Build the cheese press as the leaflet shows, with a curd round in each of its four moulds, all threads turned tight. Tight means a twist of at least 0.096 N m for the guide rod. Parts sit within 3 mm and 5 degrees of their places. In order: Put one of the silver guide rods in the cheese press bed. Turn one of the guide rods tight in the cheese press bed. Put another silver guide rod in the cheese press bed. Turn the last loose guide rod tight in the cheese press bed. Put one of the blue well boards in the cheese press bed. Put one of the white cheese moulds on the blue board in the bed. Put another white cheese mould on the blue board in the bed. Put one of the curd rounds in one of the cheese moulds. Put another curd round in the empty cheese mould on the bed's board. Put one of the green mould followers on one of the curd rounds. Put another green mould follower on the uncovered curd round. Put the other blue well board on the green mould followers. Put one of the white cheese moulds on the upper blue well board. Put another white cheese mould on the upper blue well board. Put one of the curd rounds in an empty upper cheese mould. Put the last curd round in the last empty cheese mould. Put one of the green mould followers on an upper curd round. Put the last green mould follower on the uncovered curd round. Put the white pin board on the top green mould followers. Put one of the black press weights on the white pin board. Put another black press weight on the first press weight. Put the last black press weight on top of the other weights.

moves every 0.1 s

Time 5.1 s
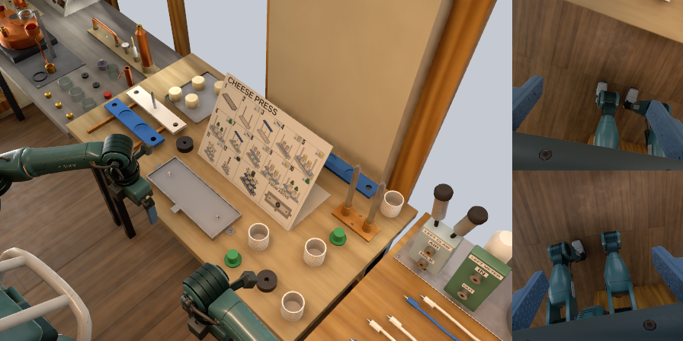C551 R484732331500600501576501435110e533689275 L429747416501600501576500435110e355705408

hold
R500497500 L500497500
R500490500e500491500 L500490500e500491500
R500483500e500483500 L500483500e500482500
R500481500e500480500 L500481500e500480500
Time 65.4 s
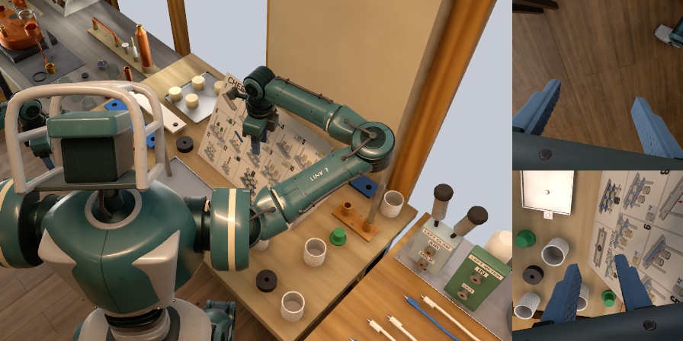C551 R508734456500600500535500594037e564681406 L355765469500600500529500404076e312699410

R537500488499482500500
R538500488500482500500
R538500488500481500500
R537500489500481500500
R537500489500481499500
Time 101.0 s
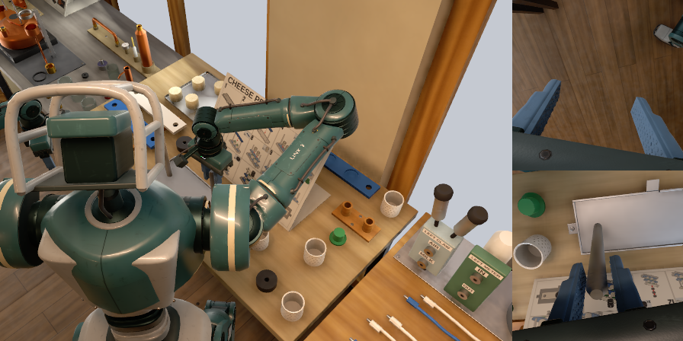C551 R475751441499600500415499553027e547677428 L355765469500600500529500404076e312699410

R500500500500444500500
R500500500500445500500e499504502
R500501500500445500500
R500500500500445500500
R500500500500445501500e501504500
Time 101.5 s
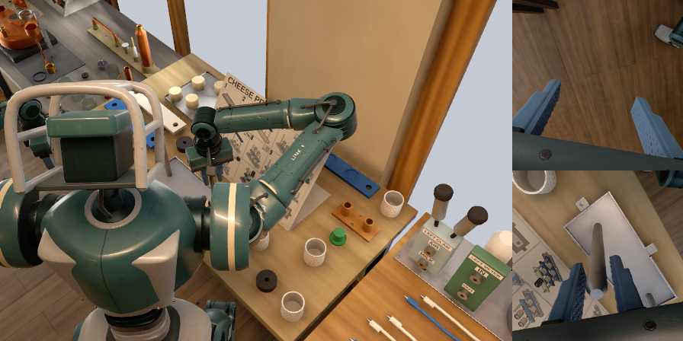C551 R475751441500600500411500453027e547680430 L355765469500600500529500404076e312699410

R500500500500445501500
R500500500500445500500
R500500500500449500500e500504501
R500500500500469500500
R500500500500489500500
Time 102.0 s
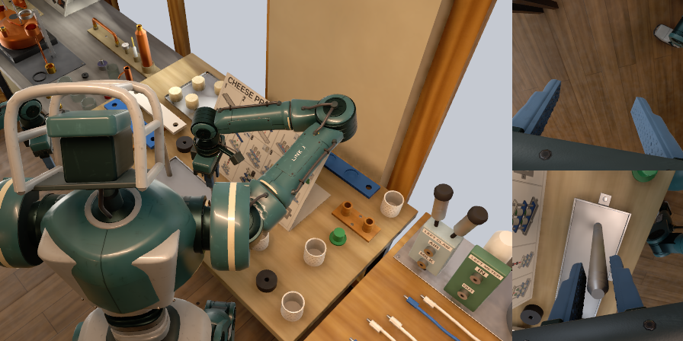C551 R475751441500600501472501404027e547682430 L355765469500600500529500404076e312699410

hold
hold
R500500500500523500473
R500500500500545500500e499496499
R500500500500553500500
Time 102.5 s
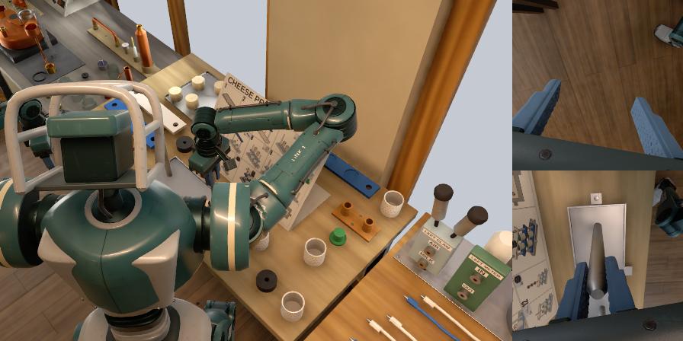C551 R475752441500600500435500424018e547681430 L355765469500600500529500404076e312699410

R500500500500554500500e498495499
R500500500500554500500
R500500500500553499500e498494500
R500500500500554499500
R500500500500554499500e498493499
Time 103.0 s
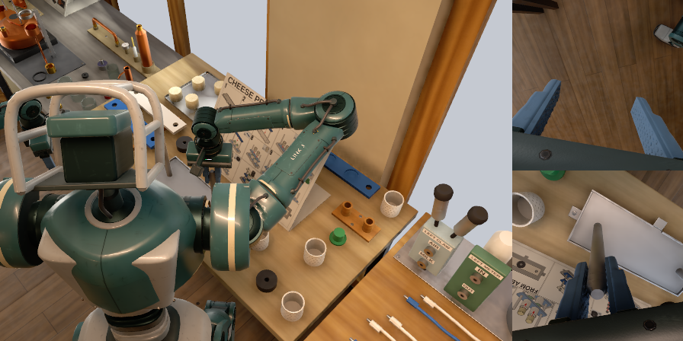C551 R475752441499600500401499516018e547679429 L355765469500600500529500404076e312699410

R500500500500554499500
R500500500500554499500
R500500500500553499500e497493500
R499500500500554499500
R499500500499554499500e496492500
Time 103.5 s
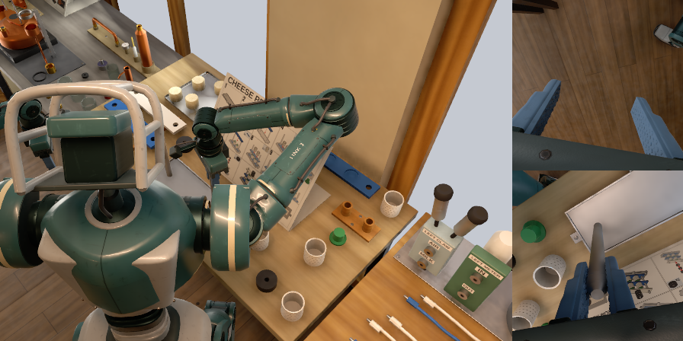C551 R475752441499600501462499592018e546676428 L355765469500600500529500404076e312699410

R499500500499554499500
R499500500499553499500
R499500500499553500500e496492499
R499500500500554500500
R499500501500554500500
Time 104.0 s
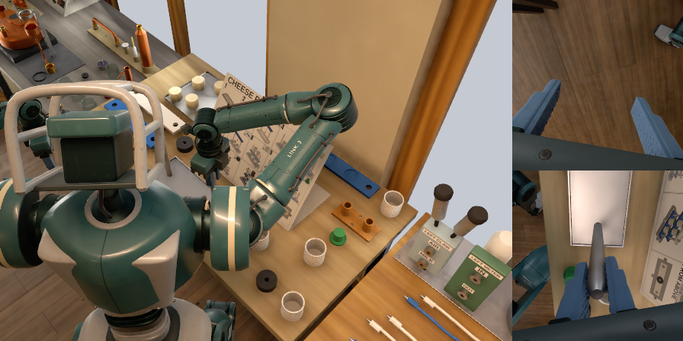C551 R475752441499600501558500581018e545672427 L355765469500600500529500404076e312699410

R499500501499553500500e496492499
R499500501499554500500
R499500501500554500500
R500500501500554500500e495490498
R500500501500554500500
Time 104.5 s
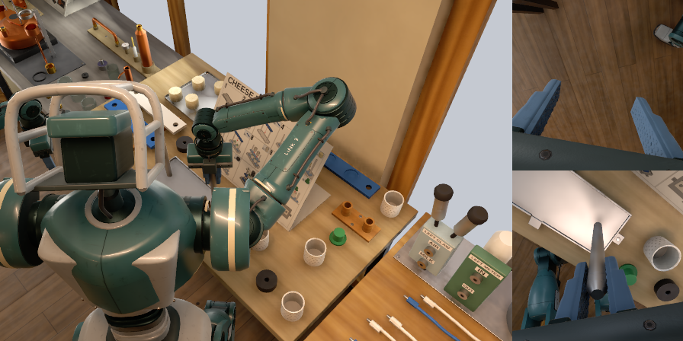C551 R475752441499600501600501494018e543667427 L355765469500600500529500404076e312699410

R500500501500554499500
R500500501500554499500e494491499
R500500501500554500500
R500500501500553499500e493488498
R501500501500552499500
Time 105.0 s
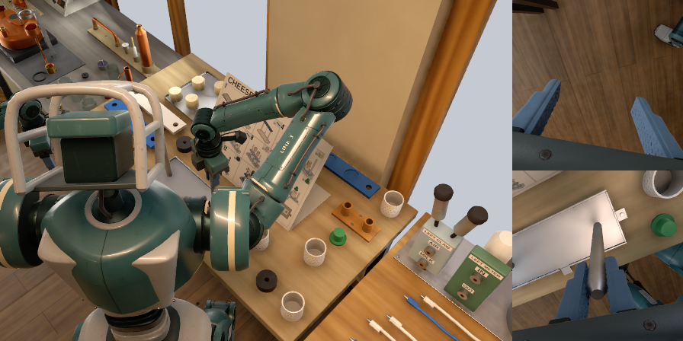C551 R474752441500600501547501412018e539662426 L355765469500600500529500404076e312699410

R501500501500546499500
R501500501500539499500e493490498
R501500500499534499500e482476494
R501500500499521499500e481476493
R501500500500508499500
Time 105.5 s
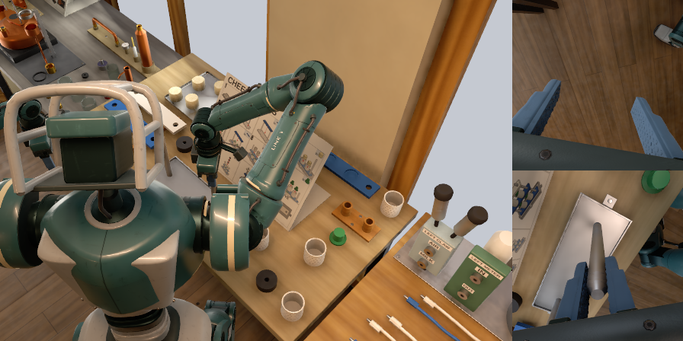C551 R474752441500600501491501400018e533654423 L355766469500600500529500404076e312699410

hold
hold
R501500500500478500510
R501500501500456500509
R500500500499448500500e515521508
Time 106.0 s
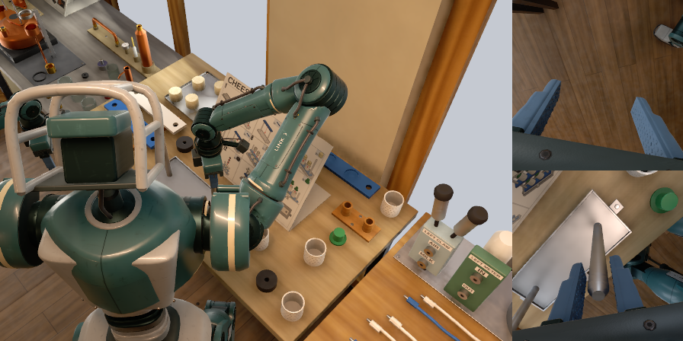C551 R475752442500600501532501405027e536656424 L355765469500600500529500404076e312699410

R499500500500447500500e519530510
R500500500500447500500
R501500500500448500500
R500500500500448500500
R499501500500448500500
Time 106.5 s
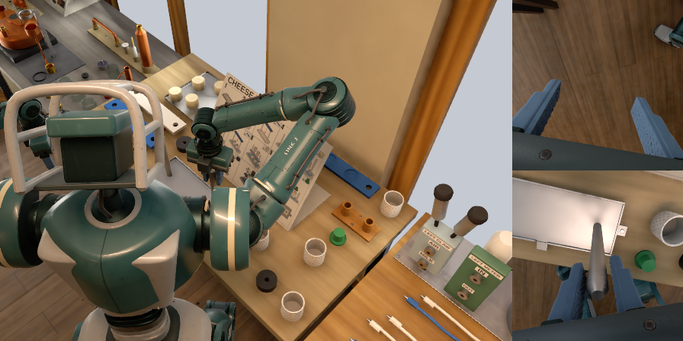C551 R475752441500600501597501475027e542667427 L355765469500600500529500404076e312699410

R499500500500448500500
R500500500500449500500e502506501
R500500500500448501500
R500500500499448501500
R500500500500448500500e502506501
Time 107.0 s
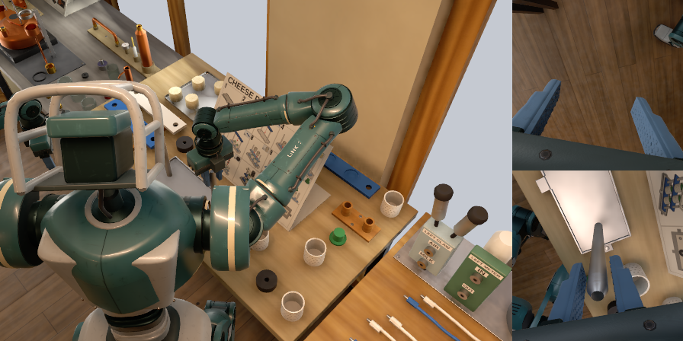C551 R475752442499600500575501567027e545673428 L355765469500600500529500404076e312699410

R500500500500448500500
R500500500500448500500e501504501
R500500500500448500500
R500500500500448500500
R500500500500448500500e501506502
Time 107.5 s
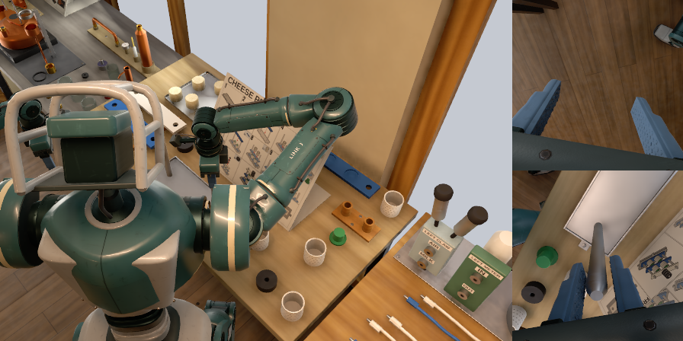C551 R475752441499600500486500599027e546676428 L355765469500600500529500404076e312699410

R500501500500448501500
R500500500500448501500e500506501
R500500500500448500500
R500500500500448500500e500503501
R500500500500448500500
